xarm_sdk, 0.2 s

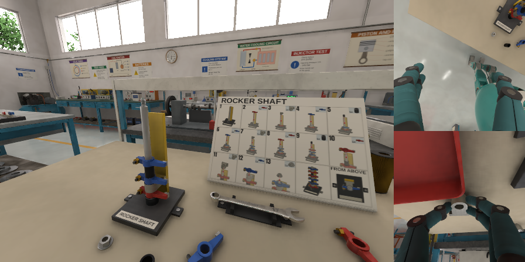R 355 -833 24, 42 -16 -89, 35 94 -1, 24, tips 0 -21 145, 12 19 146, -12 20 146. L 271 381 344, 0 1 -100, 16 -99 -1, 126, tips 0 75 145, 12 -74 147, -12 -74 147. Base. Head 5 15. Camera 201 8 283, 96 8 -26, 9 -100 0
right.set_servo_cartesian([355.3, -833.0, 23.6, -179.3, 26.6, 160.1])
right.set_gripper_position(159)
right.move_thumb(0.0, -21.1, 144.9)
right.move_index(11.5, 19.2, 146.4)
right.move_middle(-11.5, 19.8, 146.5)
left.set_servo_cartesian([271.3, 380.8, 343.5, -179.4, 0.0, 9.2])
left.set_gripper_position(850)
left.move_thumb(0.0, 75.1, 145.4)
left.move_index(11.5, -74.0, 146.6)
left.move_middle(-11.5, -74.0, 146.6)
base.move(0.0, 0.0, 0.0)
head.move(4.9, 14.9)

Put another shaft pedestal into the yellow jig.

right.set_servo_cartesian([355.4, -834.1, 34.6, -179.3, 26.7, 160.1])
right.set_gripper_position(60)
right.move_thumb(0.0, -0.4, 136.5)
right.move_index(11.5, 3.7, 140.8)
right.move_middle(-11.5, 1.8, 140.5)
left.set_servo_cartesian([271.2, 380.9, 343.5, -179.4, -0.1, 9.2])
base.move(0.0, 0.1, 0.0)
